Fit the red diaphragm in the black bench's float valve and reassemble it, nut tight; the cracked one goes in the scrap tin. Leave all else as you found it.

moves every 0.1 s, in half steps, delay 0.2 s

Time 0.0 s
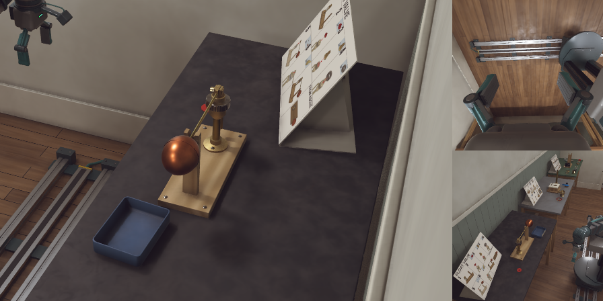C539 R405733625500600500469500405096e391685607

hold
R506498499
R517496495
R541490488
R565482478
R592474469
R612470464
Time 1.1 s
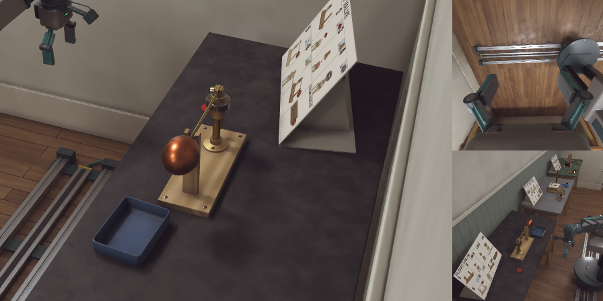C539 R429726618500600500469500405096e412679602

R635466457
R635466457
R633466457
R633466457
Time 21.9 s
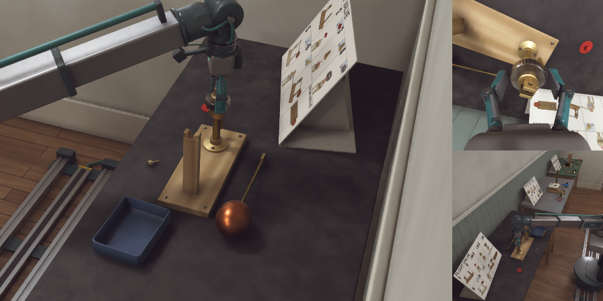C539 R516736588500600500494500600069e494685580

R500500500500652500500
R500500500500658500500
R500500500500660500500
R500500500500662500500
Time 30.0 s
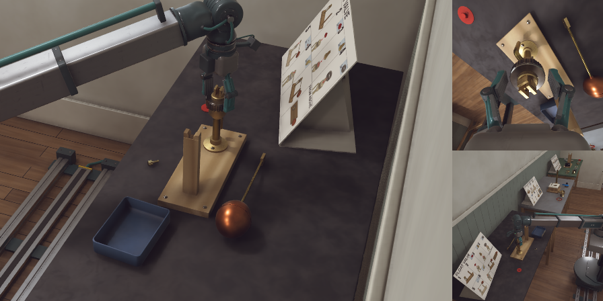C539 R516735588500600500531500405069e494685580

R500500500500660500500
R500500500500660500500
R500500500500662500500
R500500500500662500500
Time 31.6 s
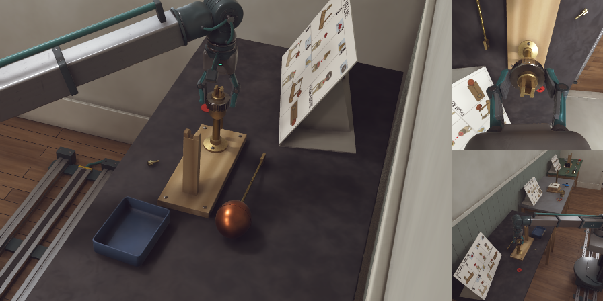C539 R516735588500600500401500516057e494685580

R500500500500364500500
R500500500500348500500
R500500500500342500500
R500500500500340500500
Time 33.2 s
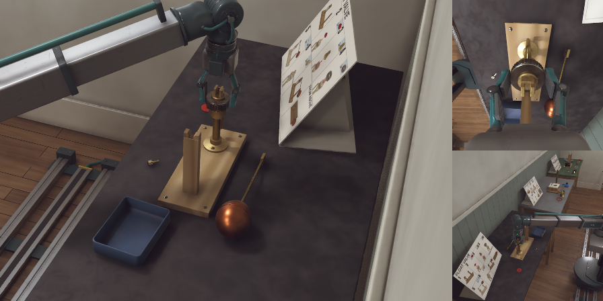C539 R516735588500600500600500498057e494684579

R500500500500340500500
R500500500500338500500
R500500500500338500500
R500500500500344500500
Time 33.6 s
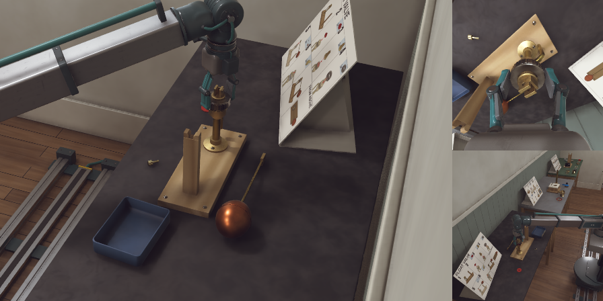C539 R516735588500600500556500583057e494684580

R500500500500376500500
R500500500500416500512
R500500500500454500500
hold
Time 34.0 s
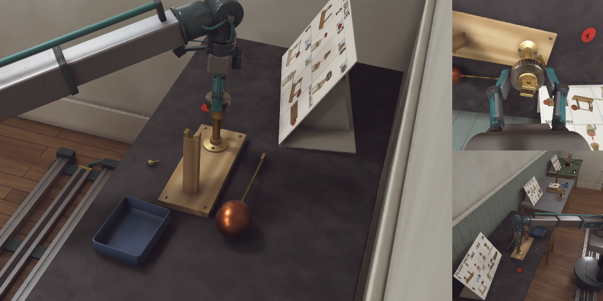C539 R516735588500600500497500600057e494684580

hold
R500500500500506500500
R500500500500550500500
R500500500500598500500
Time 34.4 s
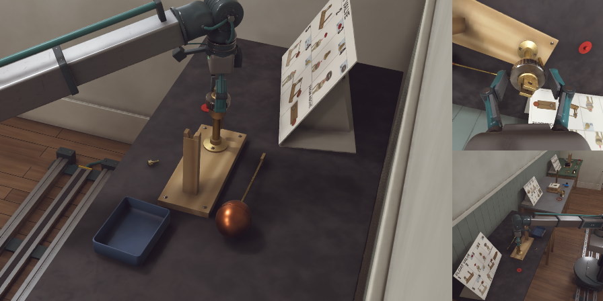C539 R516735588500600500490500600069e494684580

R500500500500636500500
R500500500500652500500
R500500500500658500500
R500500500500660500500
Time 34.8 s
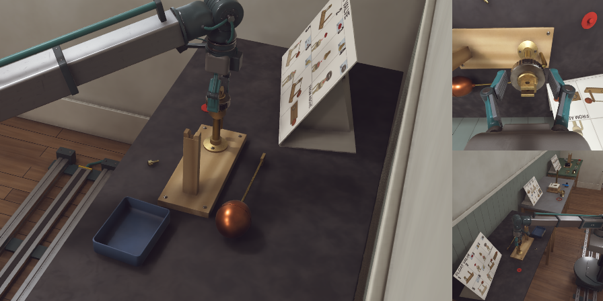C539 R516735588500600500557500582069e494684580

R500500500500660500500
R500500500500660500500
R500500500500660500500
R500500500500662500500
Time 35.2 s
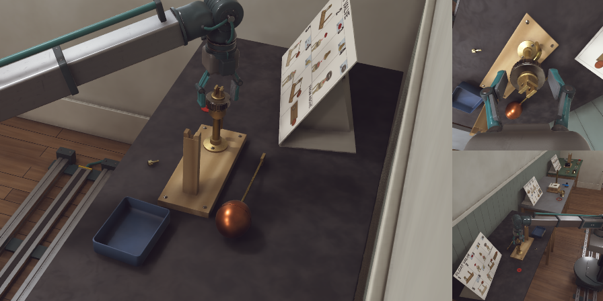C539 R516735588500600500600500508069e494684579

R500500500500662500500
R500500500500662500500
R500500500500660500500
R500500500500660500500
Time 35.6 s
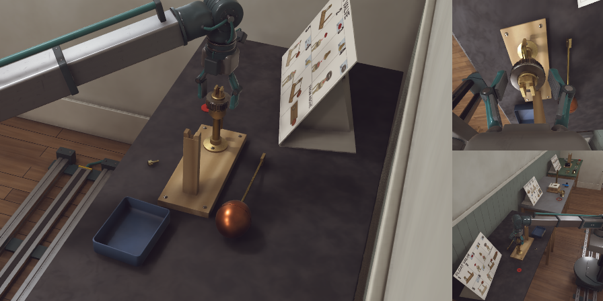C539 R516735588500600500576500435069e494684579

R500500500500660500500
R500500500500662500500
R500500500500662500500
R500500500500662500500
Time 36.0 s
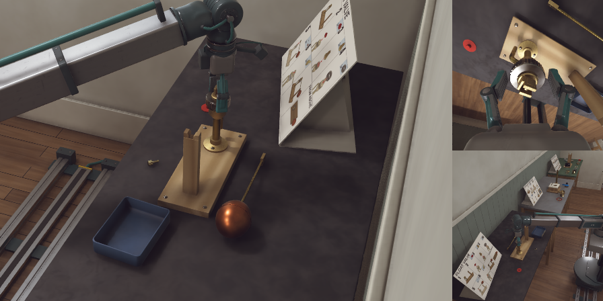C539 R516735588500600500487500401069e493684580

R500500500500660500500
R500500500500660500500
R500500500500660500500
R500500500500654500500
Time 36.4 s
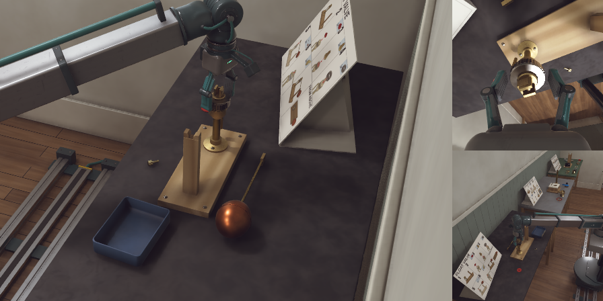C539 R516735588500600500421500439069e494684580

R500500500500624500500
R500500500500586500500
R500500500500546500500
hold
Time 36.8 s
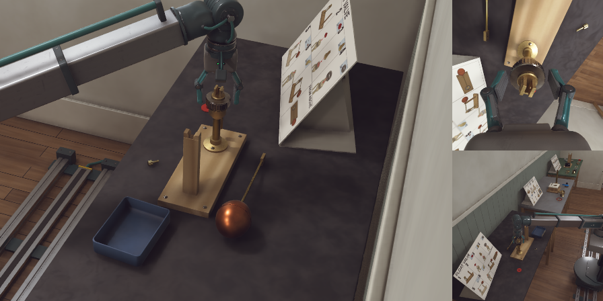C539 R516735588500600500400500507069e494684580

hold
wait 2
R500500500500500500460
R500500500500500500460
R500500500500500500460
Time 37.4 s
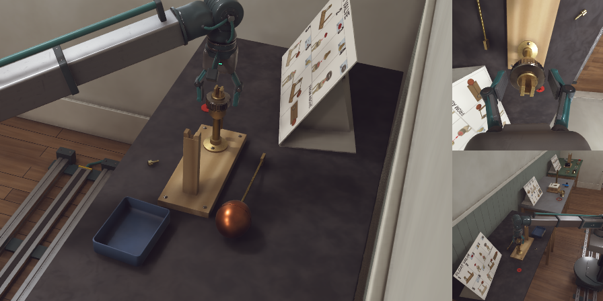C539 R516735588500600500401500516069e494684580

R500500500500500500460
R500500500500500500460
R500500500500500500490
R500500500500492500490
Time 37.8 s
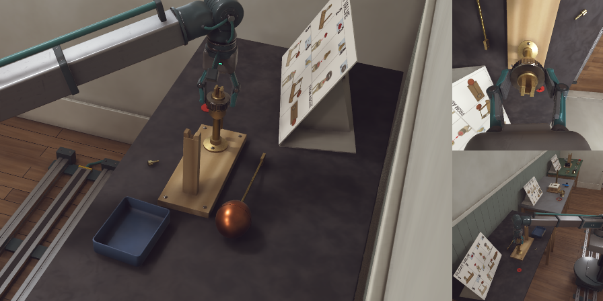C539 R516735588500600500401500516057e494684580

R500500500500450500490
R500500500500402500500
R500500500500366500500
R500500500500348500500
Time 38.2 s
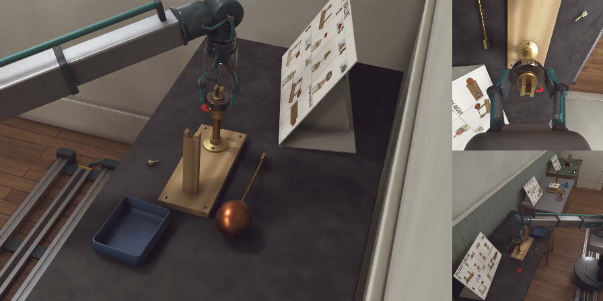C539 R516735588500600500400500503056e494684580

R500500500500342500500
R500500500500340500500
R500500500500340500500
R500500500500338500500
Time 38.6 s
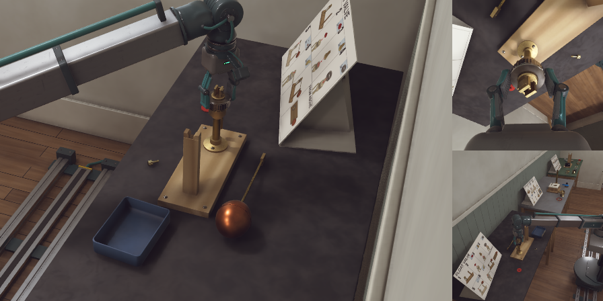C539 R516735588500600500430500429056e494684580

R500500500500338500500
R500500500500338500500
R500500500500340500500
R500500500500340500500
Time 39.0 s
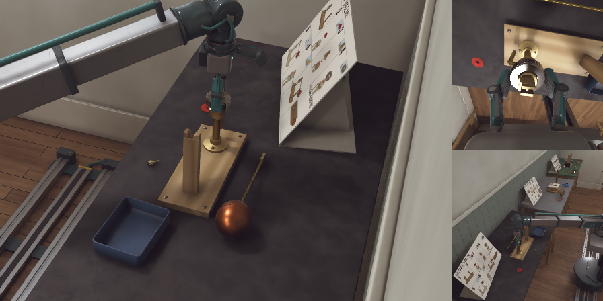C539 R516735588500600500511500401056e493684580

R500500500500340500500
R500500500500338500500
R500500500500338500500
R500500500500338500500
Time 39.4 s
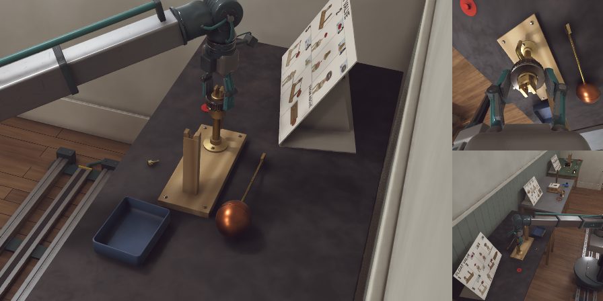C539 R516735588500600500584500445056e494684579

R500500500500338500500
R500500500500340500500
R500500500500340500500
R500500500500340500500
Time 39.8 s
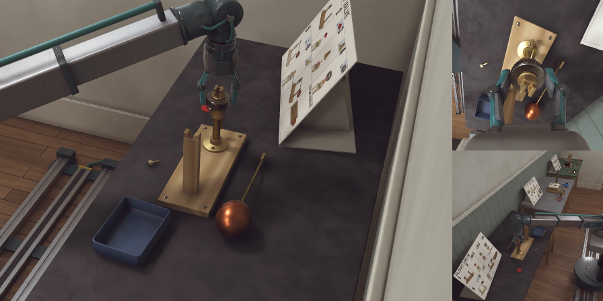C539 R516735588500600500595500531056e494684579

R500500500500338500500
R500500500500344500500
R500496500500376498500
R500494500500416498500
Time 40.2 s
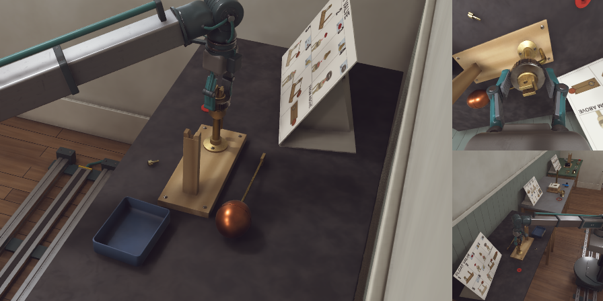C539 R516735588500600500526500597056e494684579

R500492500500454500500
hold
hold
R500498500500498500500
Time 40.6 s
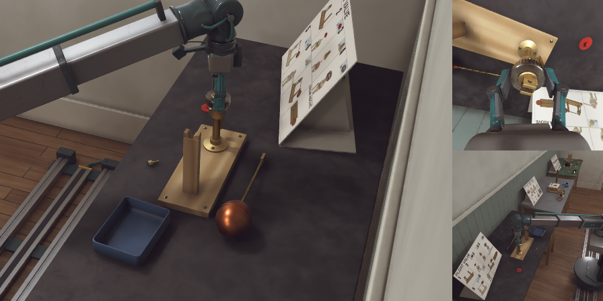C539 R516734588500600500490500599056e494683580

hold
hold
R500488500
R500474500
R500454500
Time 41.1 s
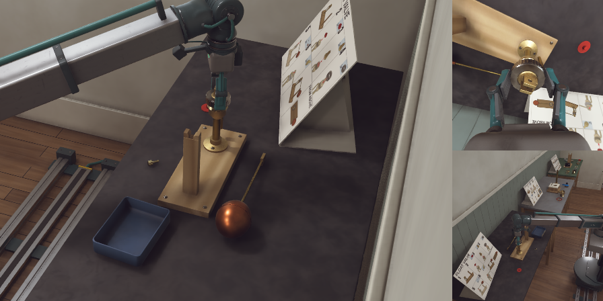C539 R516734588500600500488500599056e494683580

R500442500
R496440501500504500500
R490448502500508500500
R469460509500520500500
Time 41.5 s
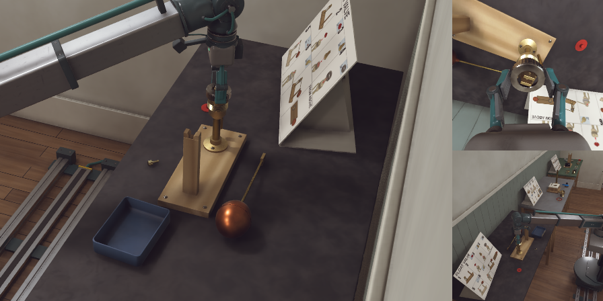C539 R516727588500600500488500599056e494676580

R446470515500532500500
R424488520500542500500
R415506523500548500500
R414526521500550500500
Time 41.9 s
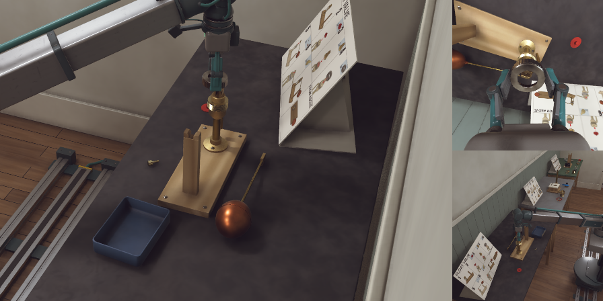C539 R509720590500600500503500600056e487671581

R420544520500550500500
R430560519500550500500
R440572515500550502500
R449582512500552502500
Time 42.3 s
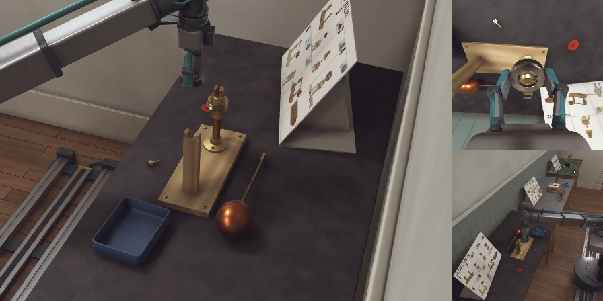C539 R496726593500600500530500595056e474677584

R457586511500552502500
R465590509500552500500
R473592508500550500500
R481594505500550500500
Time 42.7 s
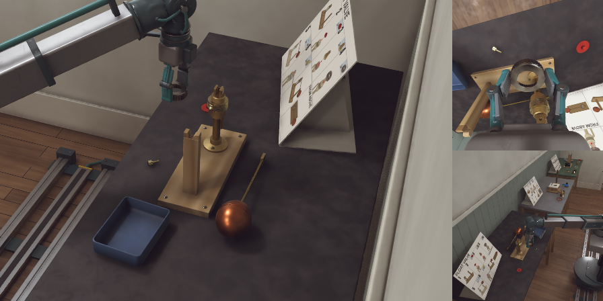C539 R490738595500600500553500585056e467689585

R484596504500550500500
R488596502500552500500
R492594501500550500500
R494586501500542500500
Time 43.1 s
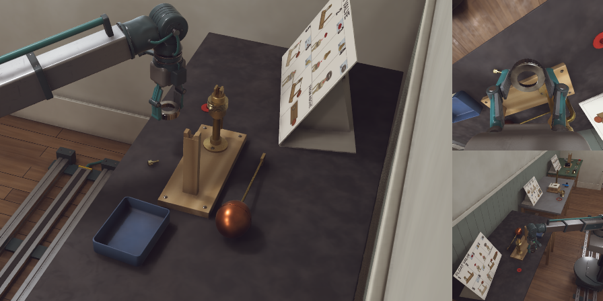C539 R486753596500600500575500566056e464703585

R496574501500532500500
R498554500500520500500
R500536500
R500522500
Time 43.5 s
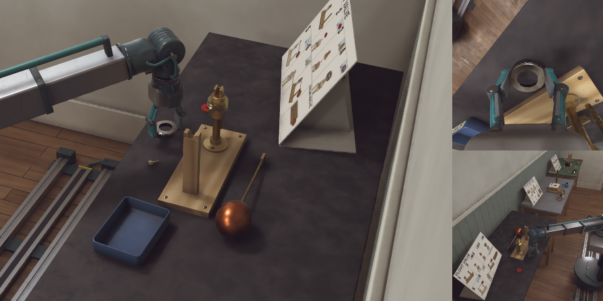C539 R485768596499600500588500547056e463714585

R500512500
hold
hold
R500502500500500500516
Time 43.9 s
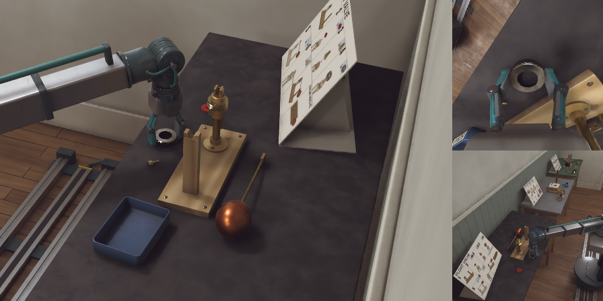C539 R485771596500600500589500545056e463716585

hold
hold
hold
hold
hold
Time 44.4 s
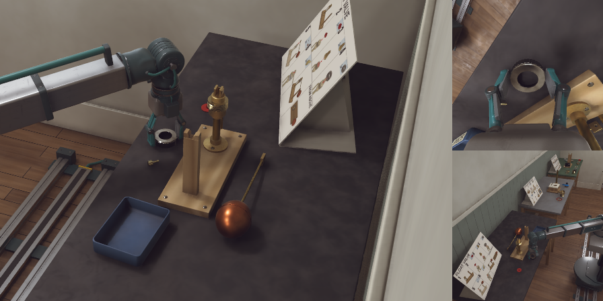C539 R485771596500600500589500545070e463717585

R500498500
R500488500
R500474500500502500464
R500450500500508500500
R498426500500516500500
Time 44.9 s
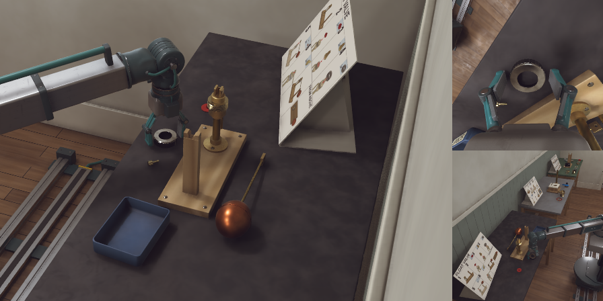C539 R485770596500600500589500545073e463715585

R498398500500528500500
R500376500500538500500
R508362499500544500500
R519358495500548500500
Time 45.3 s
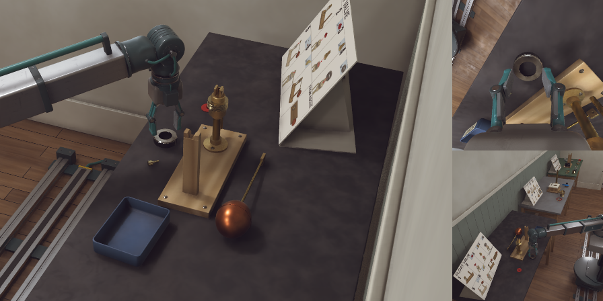C539 R485758596500600500593500536037e463703585

R541364490500550500500
R564374482500550500500
R589392476500550500500
R607412471500550500500
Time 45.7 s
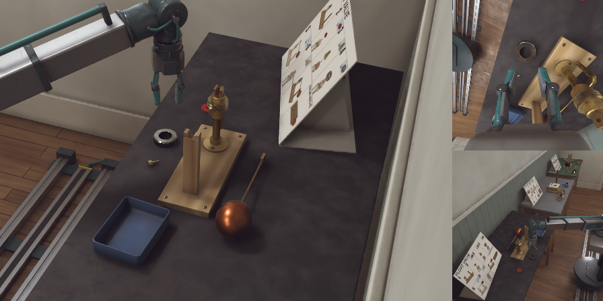C539 R490733595500600500600500507037e469683585

R615434470500546500500
R615458470500542500500
R593484475500534500500
R568506481500526500500
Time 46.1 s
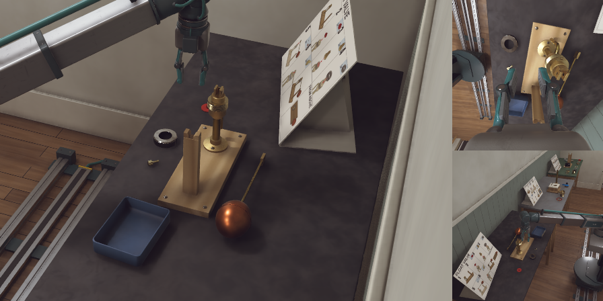C539 R508721590500600500598500481037e486672581

R539526490500516500500
R517538495
R506540499
R500532500
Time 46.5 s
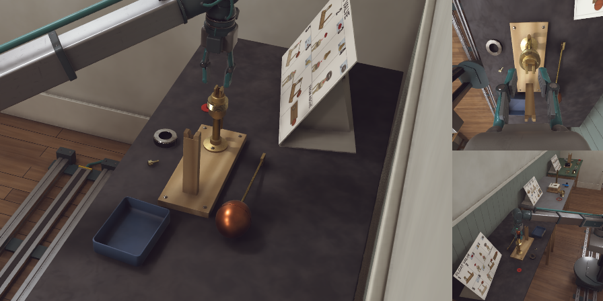C539 R516723588500600500595500470037e494674579

R500520500
R500512500
hold
hold
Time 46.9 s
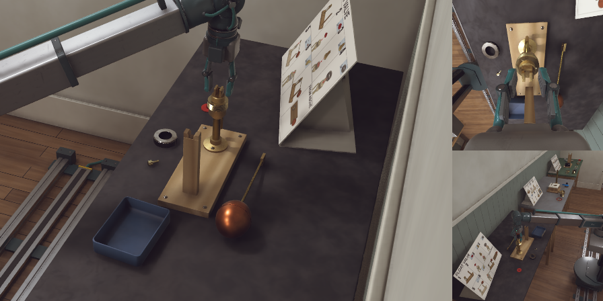C539 R516727588500600500595500469037e494678579

R500502500500500500463
hold
hold
hold
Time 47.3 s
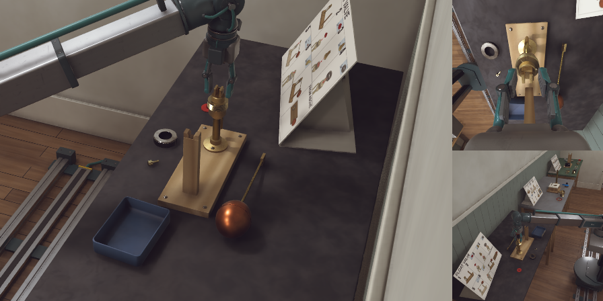C539 R516728588500600500595500469034e494678579

hold
hold
hold
hold
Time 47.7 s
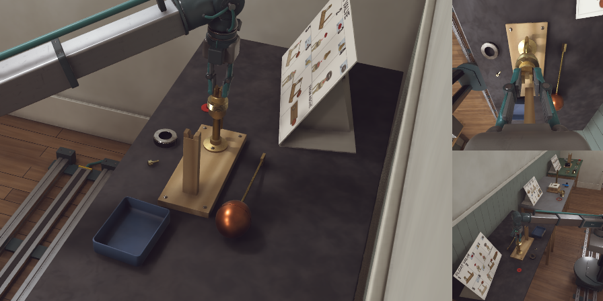C539 R516728588500600500595500469019e494678579

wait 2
R500488500
R500476500
R503468506500498500500
R507468517500492500500
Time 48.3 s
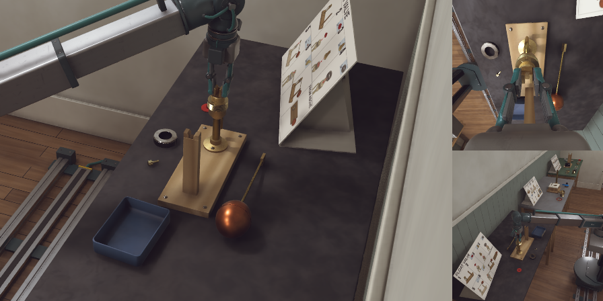C539 R516727588500600500595500469019e494677579

R517478544500482500500
R527492571498470500500
R537516593498460500500
R540542603500452500500
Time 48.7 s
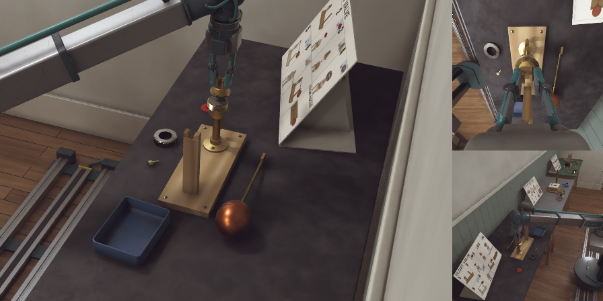C539 R519723593500600500597500477019e496673584

R540568599500450500500
R534588590502448500500
R529606572500448500500
R523618557502448500500
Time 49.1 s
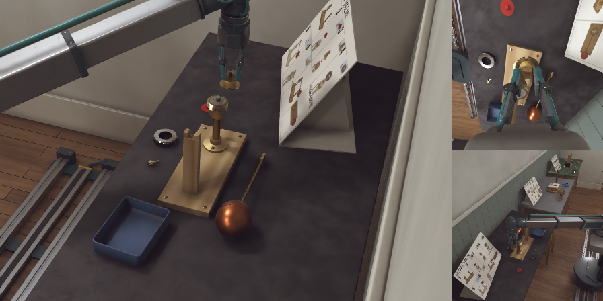C539 R525732609500600500600500504019e503681599

R516624540500448500500
R510626527502450498500
R506610515500458498500
R501592508500468500500
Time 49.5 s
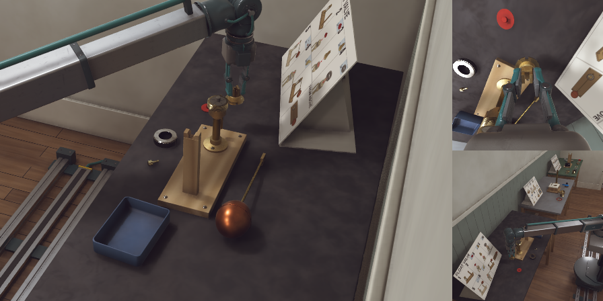C539 R528751617500600500595500532019e506698606

R501564504500482500500
R500540502
R500524500
R500512500
